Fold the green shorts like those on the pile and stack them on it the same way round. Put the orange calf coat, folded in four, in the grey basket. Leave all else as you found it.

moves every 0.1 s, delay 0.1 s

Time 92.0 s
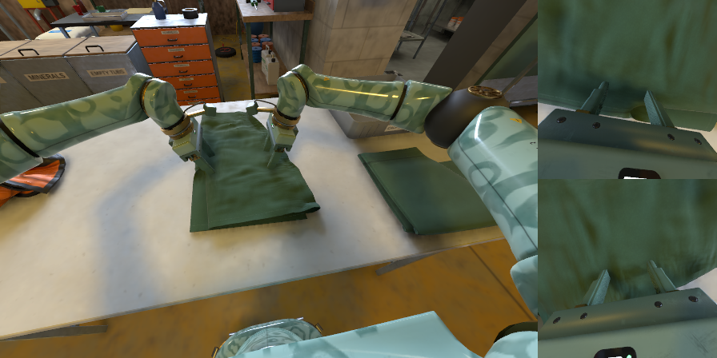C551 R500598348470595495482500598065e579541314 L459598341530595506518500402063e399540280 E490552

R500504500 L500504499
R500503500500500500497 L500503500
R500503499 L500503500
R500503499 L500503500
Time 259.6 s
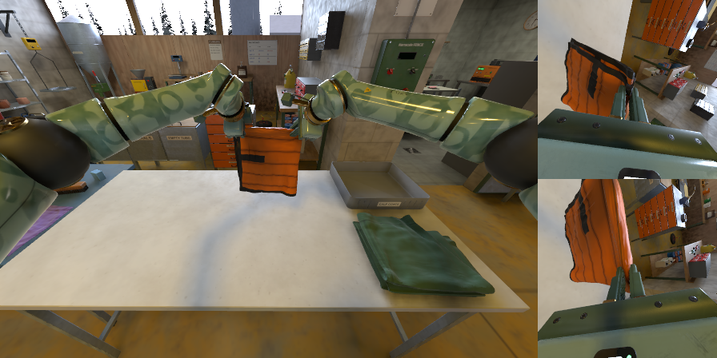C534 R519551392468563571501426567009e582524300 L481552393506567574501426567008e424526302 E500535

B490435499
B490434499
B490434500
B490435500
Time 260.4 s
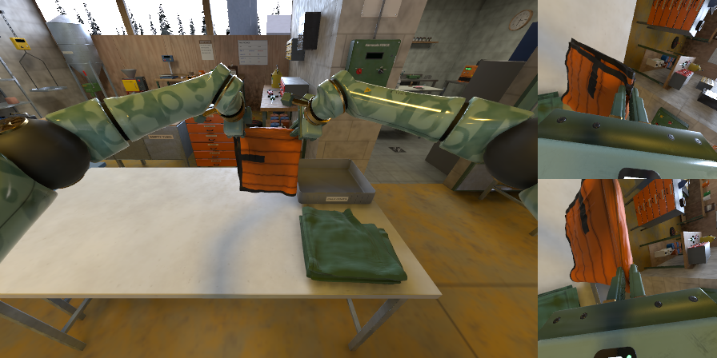C534 R519551392468563571501426567009e585524300 L480552393506567574501426567008e427526302 E500535

B490439500
B491440500
B491440499
B491441499
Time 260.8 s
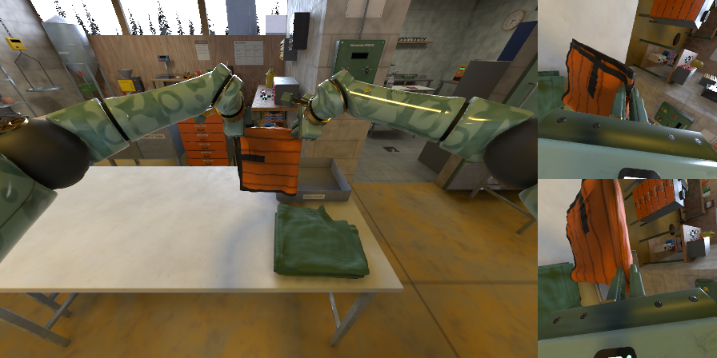C534 R519551392468563571501426567009e582524300 L481552393506567574501426567008e424526302 E500535

B491443499
B491445500
B492446500
B492448500
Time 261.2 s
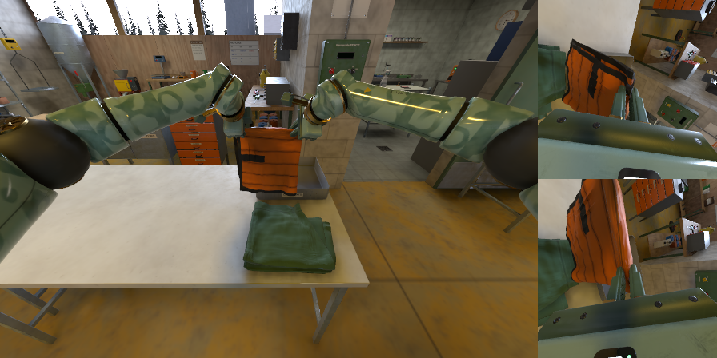C534 R519551392468563571501426567009e585524300 L481552393506567574501426567008e427526302 E500535

B492450500
B492453499
B493454499
B493456500
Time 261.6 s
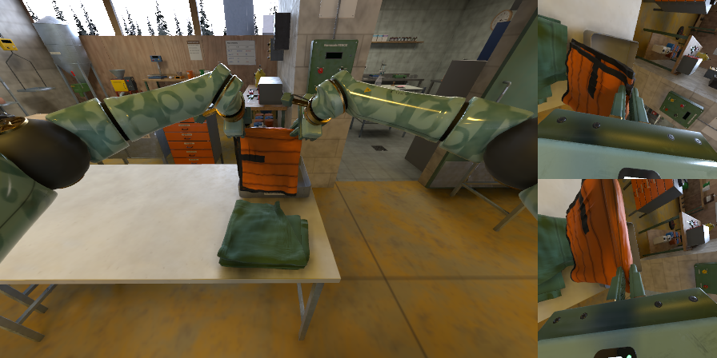C534 R519551392468563571501426567009e583524300 L480552393506567574501426567008e424526302 E500535

B494458500
B494461500
B494463500
B494465500
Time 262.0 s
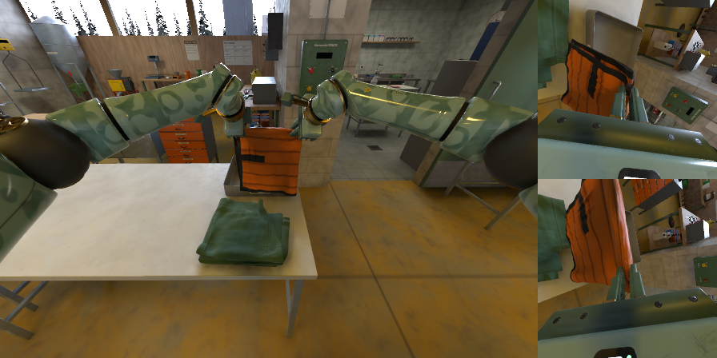C534 R519551392468563570501426567009e585524300 L480552393506567574501426567008e427526301 E500535

B495468499
B496471499
B496473500
B496475500
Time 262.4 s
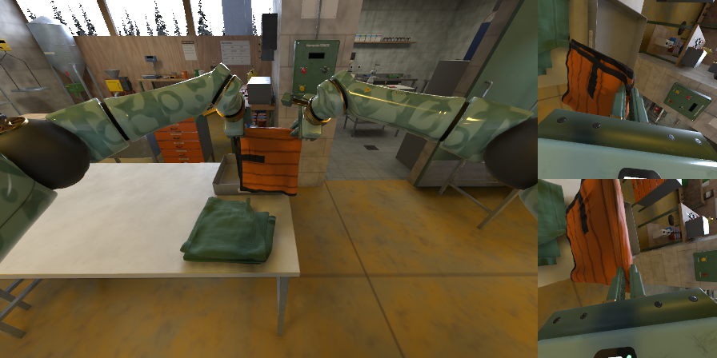C534 R519551392468563571501426567009e584524300 L480552393506567574501426567008e425526302 E500535

B497478500
B497481500
B498484500
B498487500
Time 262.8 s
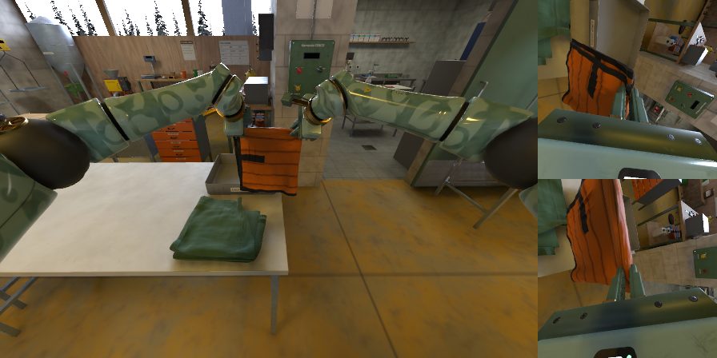C534 R519551392468563571501426567009e584524300 L480552393505567574501426567008e426526302 E500535

B498490500
B498493500
B499496500
B500498500
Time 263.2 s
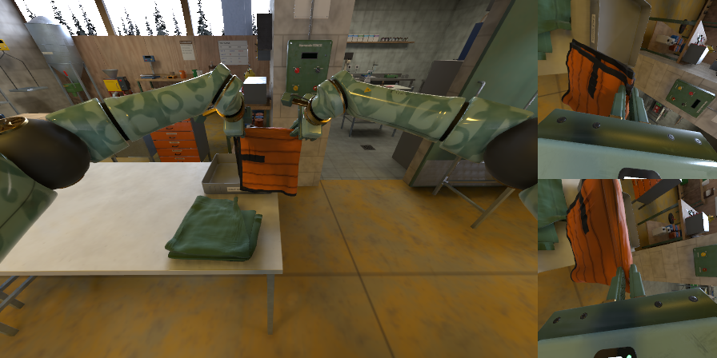C534 R519551392468563571501426567009e585524300 L480552393506567574501426567008e426526302 E500535

B500497503
B500493509
B500487515
B501481521
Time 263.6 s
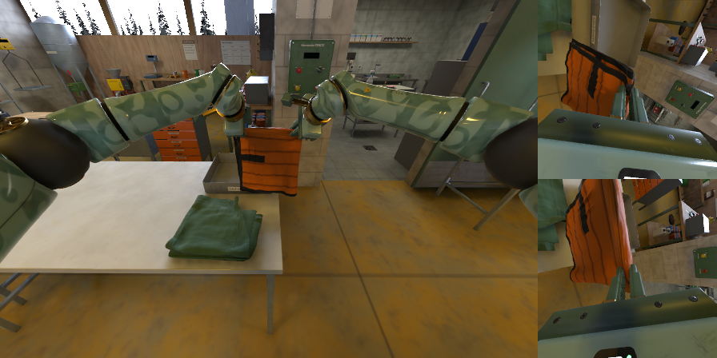C534 R520551392468563571501426567009e586524299 L481552393506567574500426567008e427526302 E500535

B501476527
B501472534
B501468539
B501463544
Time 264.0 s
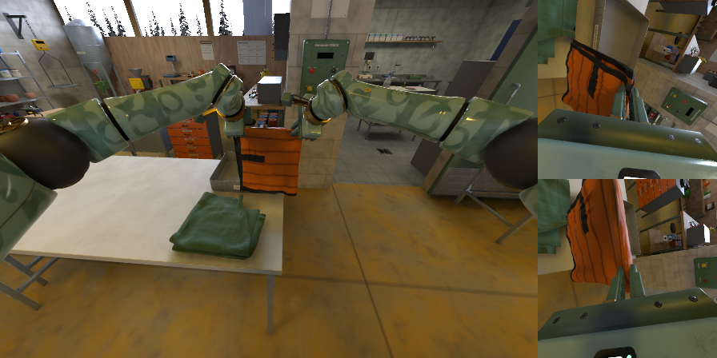C534 R519551392468563571501426567009e586524300 L481552393506567574501426567008e427526302 E500535

B502458549
B502454554
B503450559
B503446563
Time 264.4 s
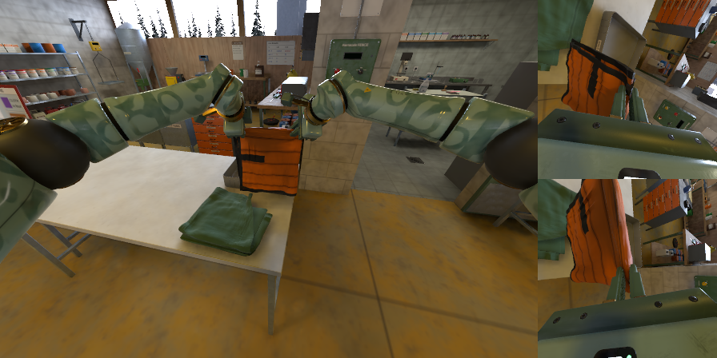C534 R519551392468563571501426567009e585524300 L480552393506567574501426567008e427526302 E500535

B504443567
B504441570
B504439573
B504437574
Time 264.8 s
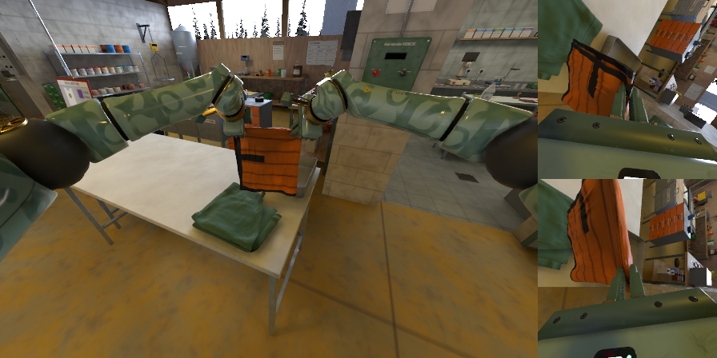C534 R519551392468563571501426567009e585524298 L480552393506567574501426567008e426526304 E500535

B504434577
B505432580
B505432580
B505432580
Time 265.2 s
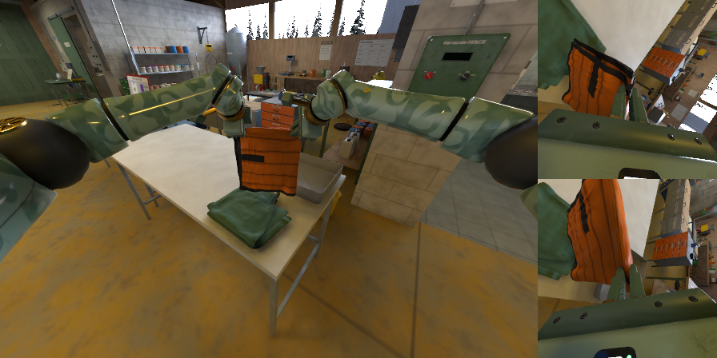C534 R519551392468563571501426567009e584524297 L480551393506567574501426567008e426526304 E500535

B505432581
B505432580
B505433579
B505434578
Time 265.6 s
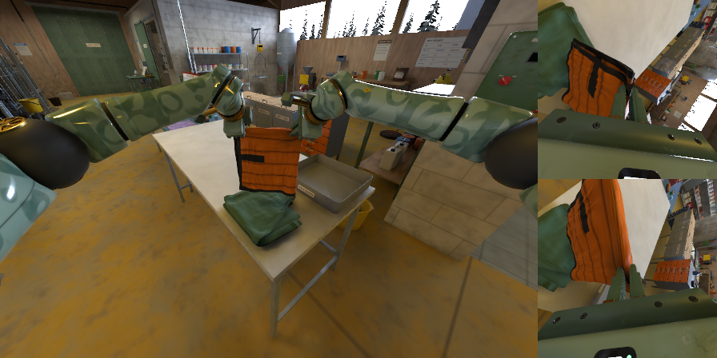C534 R519551392468563571501426567009e585524300 L480551393506567574501426567008e427526302 E500535

B505435577
B504438574
B504440571
B503442568
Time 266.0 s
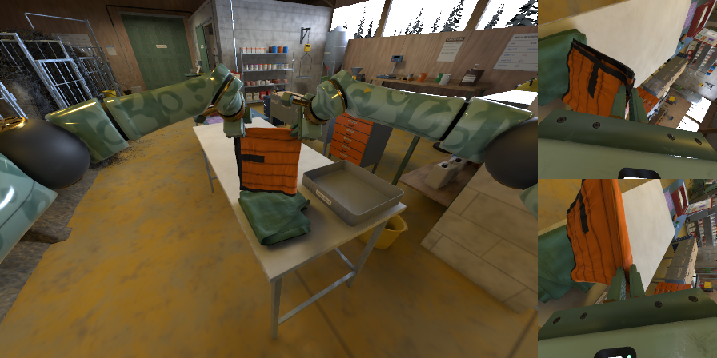C534 R519551392468563571501426567008e585524300 L480551393506567574501426567008e427526302 E500535

B503445564
B503449561
B503453556
B502456552
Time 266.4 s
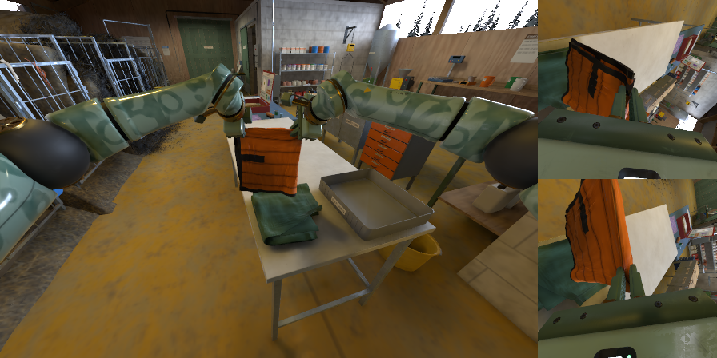C534 R519551392468563571501426567008e585524298 L480551393505567574501426567008e426526303 E500535

B501460546
B501465541
B501470535
B501475530
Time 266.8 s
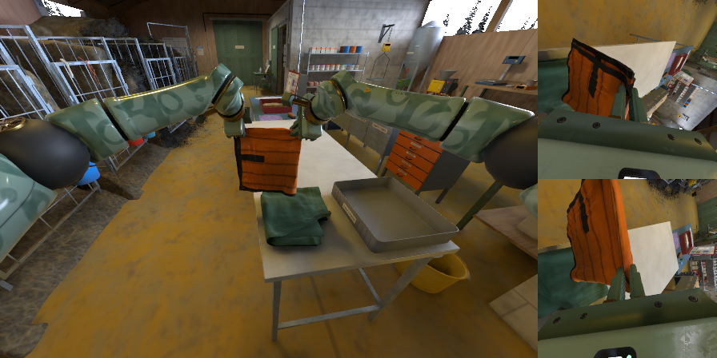C534 R519551392468563571501426567008e585524299 L480551393505567574501426567008e426526303 E500535

B501480524
B500485518
B500490511
B500495505
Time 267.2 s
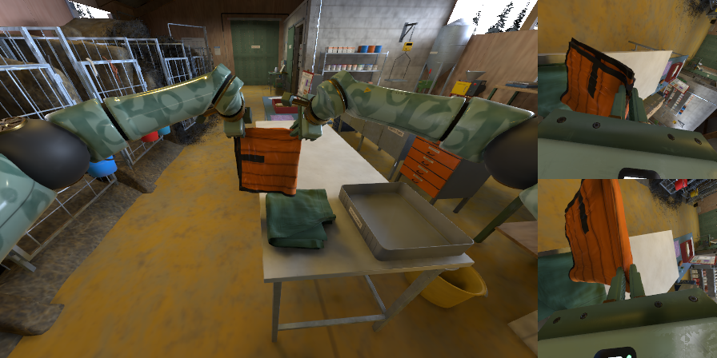C534 R519551392468563571501426567008e585524300 L480552393505567574501426567008e426526302 E500535

B500496501
B500493500
B500486500
B500478500
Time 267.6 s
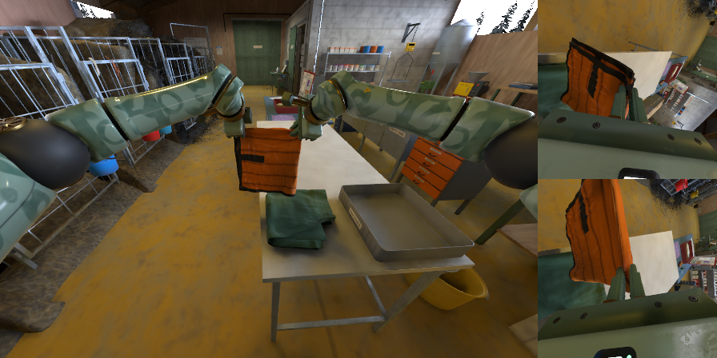C534 R520551392468563571501426567008e585524300 L481552393506567574501426567008e427526302 E500535

B500471500
B500465500
B500460501
B500455501
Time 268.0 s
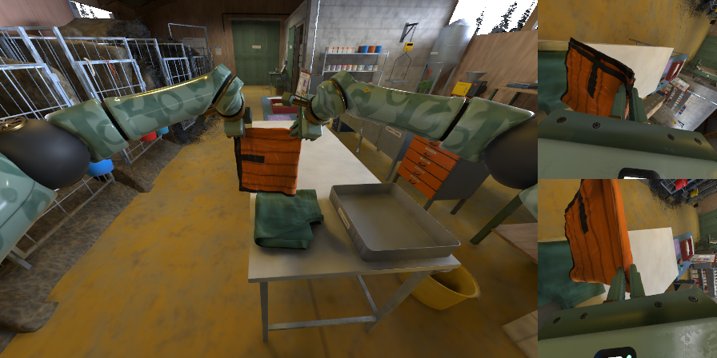C534 R520551392468563571501426567008e584524300 L480552393506567574501426567008e425526302 E500535

B500449500
B500445500
B500441500
B500438500
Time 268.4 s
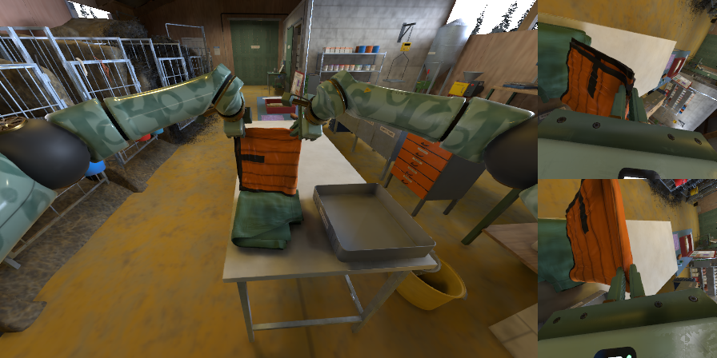C534 R519551392468563571501426567008e582524300 L480552393506567574501426567008e424526302 E500535

B500435500
B500434501
B500433500
B500433500
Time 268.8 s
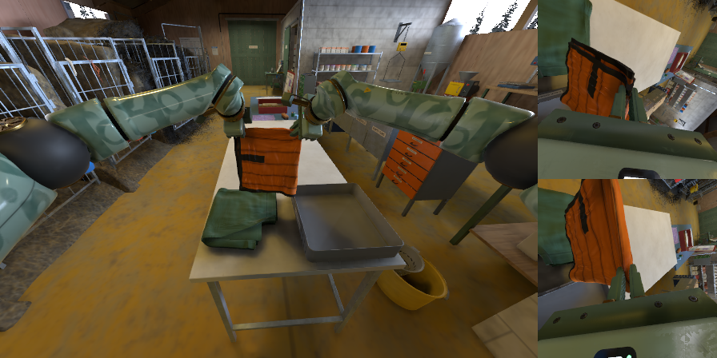C534 R519551392468563571501426567008e585524300 L480552393505567574501426567008e427526302 E500535

B500433500
B500435501
B500437500
B500439500
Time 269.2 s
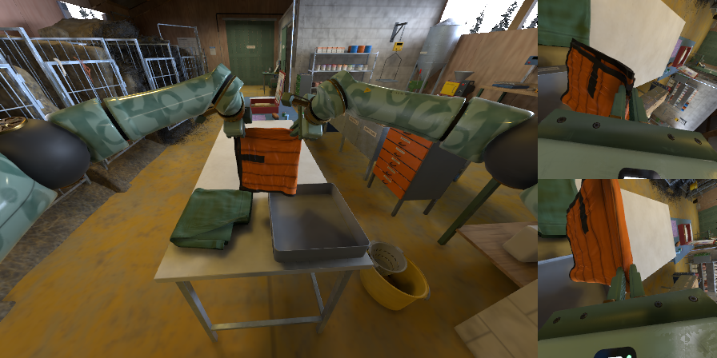C534 R519551392468563571501426567008e582524300 L480552393505567574501426567008e423526302 E500535

B500442500
B500447500
B500451500
B500457501
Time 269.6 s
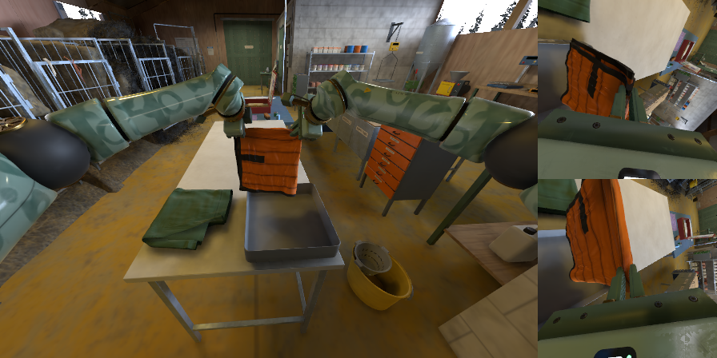C534 R519551392468563571501426567008e583524300 L480552393505567574501426567008e424526302 E500535

B500462501
B500468500
B500474500
B500481500
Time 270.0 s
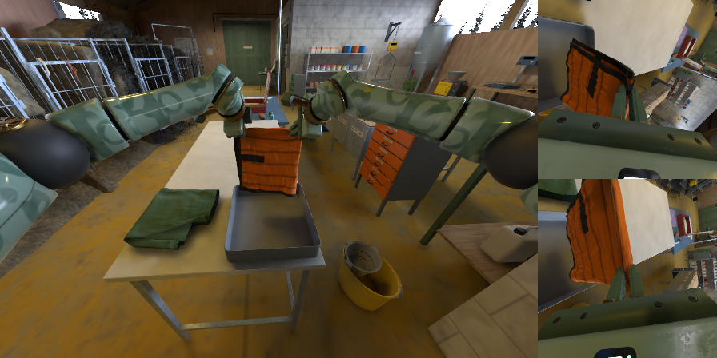C534 R519551392468563571501426567008e585524300 L480552393505567574501426567008e426526302 E500535

B500488500
B500494500
hold
hold
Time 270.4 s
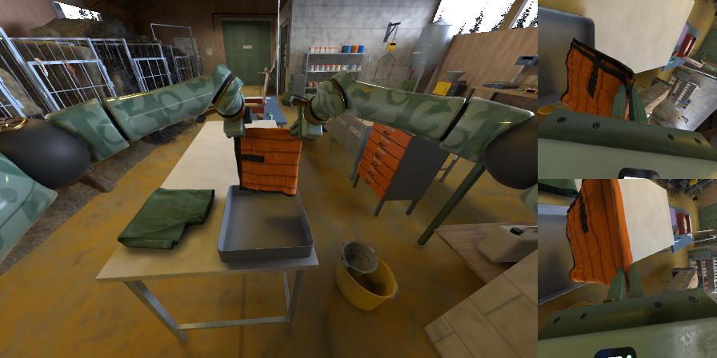C534 R519551392468563571501426567008e585524300 L480552393505567574501426567008e427526302 E500535

hold
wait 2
R500499499 L500499499
hold
E500506
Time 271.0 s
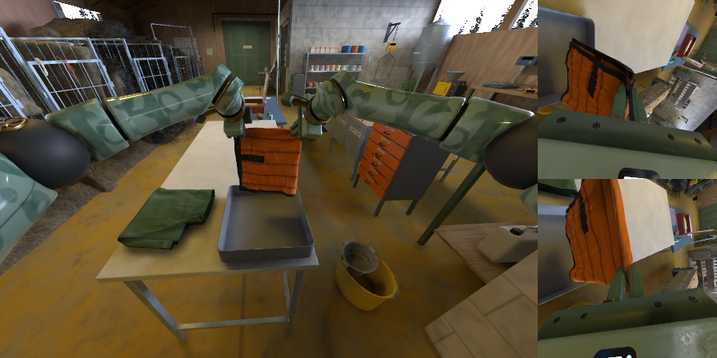C534 R519551392468563571501426567008e585524300 L481552393505567574501426567008e427526302 E500535

E500522
E500538
E500543
E500532
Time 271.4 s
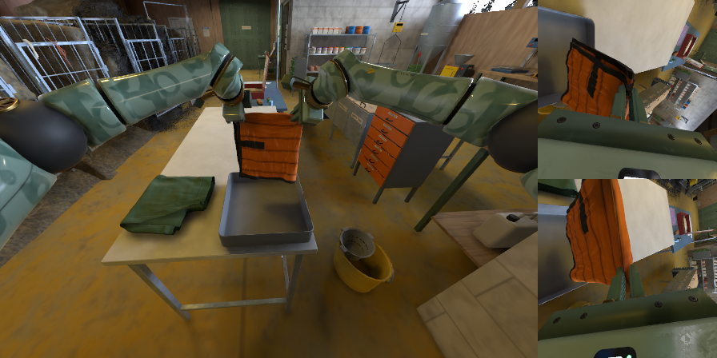C540 R519549393468563571501426567008e585522301 L480550394505567574501426567008e427524302 E500540

hold
hold
hold
hold
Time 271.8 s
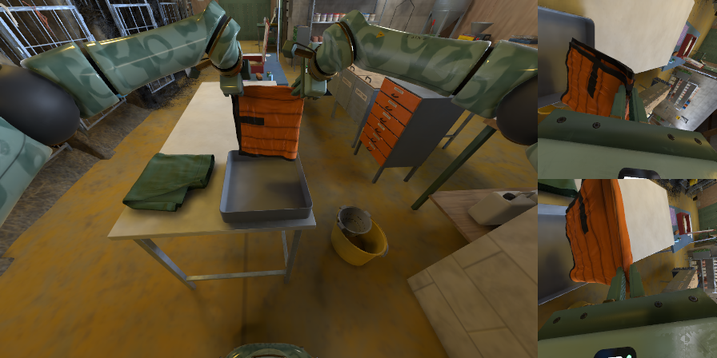C545 R519548394468563571501426567008e585520302 L480548395505567574501426567008e427522303 E500545

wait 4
B503499503
B508497507
B513494511
B516493514
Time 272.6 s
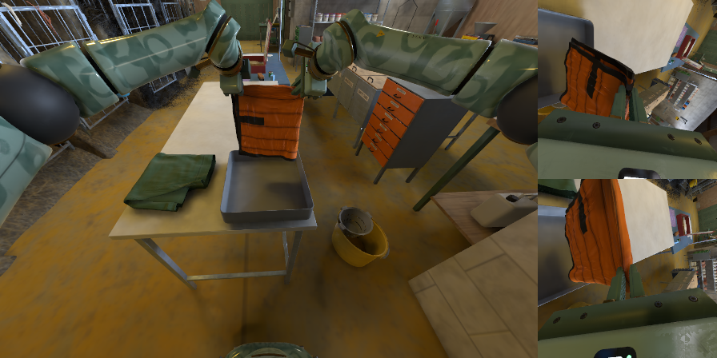C545 R519547394468563571501426567008e586520302 L481548395505567574501426567008e427522304 E500545

B518493515
B517493514
B514494512
B510496509
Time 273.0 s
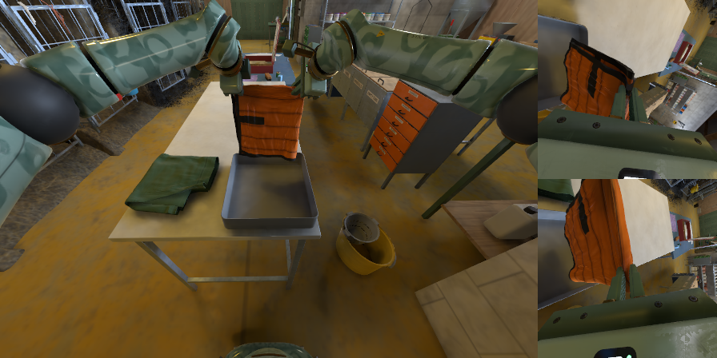C545 R519548394468563571501426567008e586520300 L481548395505567574501426567008e427522303 E500545

hold
hold
hold
hold
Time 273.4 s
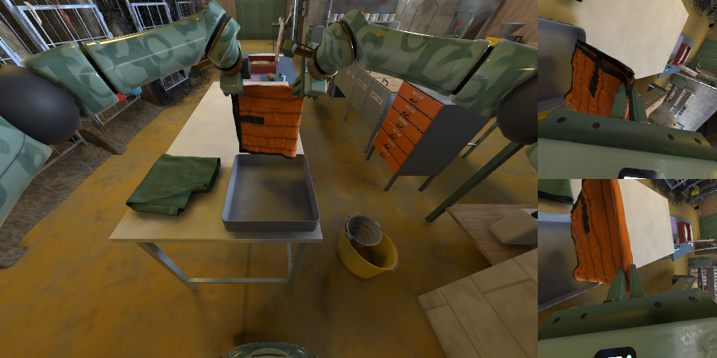C545 R519548394468563571501426567008e585520302 L481548395505567574501426567008e427522304 E500545

hold
hold
hold
hold
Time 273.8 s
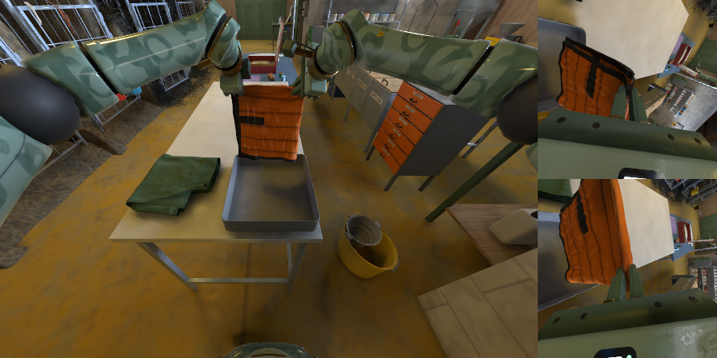C545 R519548394468563571501426567008e585520302 L480548395505567574501426567008e427522303 E500545

R500499499 L500499499
hold
hold
hold
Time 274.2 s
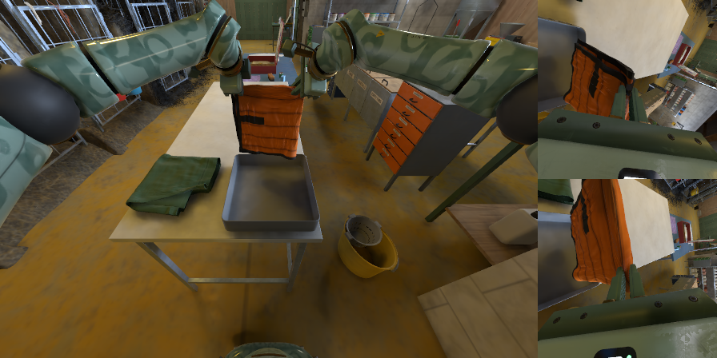C545 R519548394468563571501426567008e585520302 L481548395505567574501426567008e427522303 E500545

hold
hold
hold
hold
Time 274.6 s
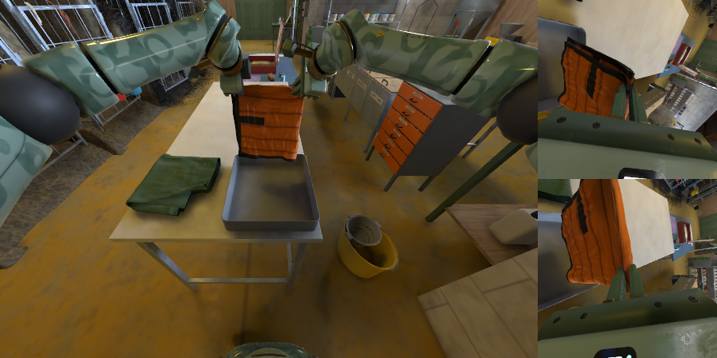C545 R519548394468563571501426567008e585520302 L481548395505567574501426567008e427522303 E500545

hold
hold
hold
hold
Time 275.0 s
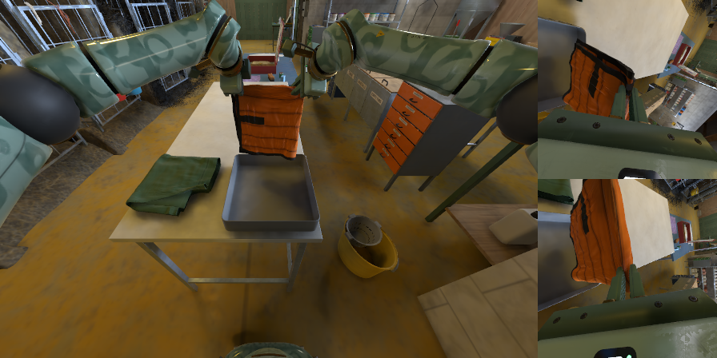C545 R519548394468563571501426567008e585520302 L481548395505567574501426567008e427522303 E500545

hold
hold
hold
hold
